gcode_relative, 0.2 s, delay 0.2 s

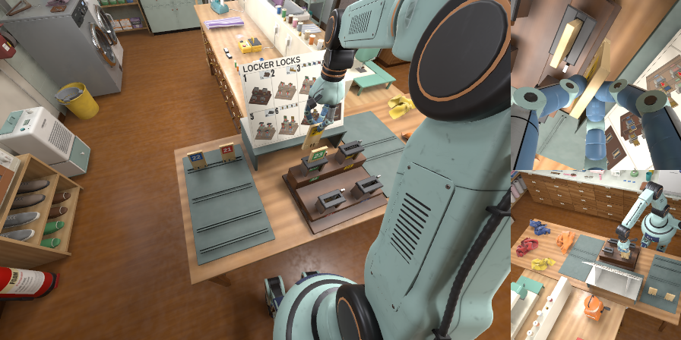R 479 -61 290, -8 1 -100, 97 22 -7, 5, tips 0 -18 149, 6 3 145, -6 3 145. Base. Camera 42 200 715, 55 -8 -83, -14 -99 0

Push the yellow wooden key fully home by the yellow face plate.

G91 G1 X-2.8 Y-49.0 Z1.9 A0.0 B0.3 C0.1 S0.0
